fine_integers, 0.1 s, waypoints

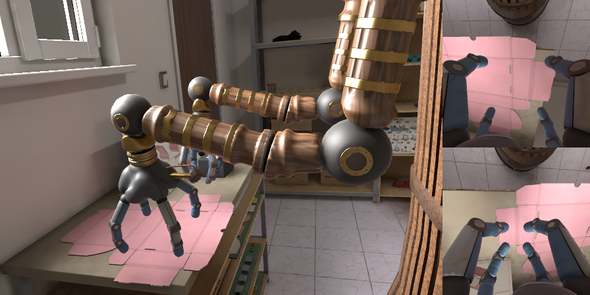R 583 -179 86, 2 16 -99, 68 72 13, 52, tips 0 -36 179, 36 0 179, 0 35 179, -35 0 179. L 567 165 85, 2 -20 -98, -74 65 -15, 161, tips 0 91 179, 90 0 179, 0 -90 179, -90 0 179. Base. Camera 202 806 454, 29 -92 -25, -96 -28 -8
58288,-17866,8584,-11297,-28762,-2410,5162,0,-3578,17875,3554,2,17895,2,3544,17892,-3548,3,17893,56709,16480,8518,12493,-27934,2948,16131,0,9068,17852,9027,-1,17871,-1,-9022,17872,-9023,1,17872,0,0,0

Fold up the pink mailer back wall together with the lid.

65175,-17486,6192,-10700,-27161,-2918,5067,0,-3550,17940,3583,2,17906,1,3578,17905,-3582,2,17906,61018,16125,5405,12144,-26985,3481,16139,0,9123,17940,9054,0,17867,-2,-9053,17867,-9053,1,17868,-23,24,1
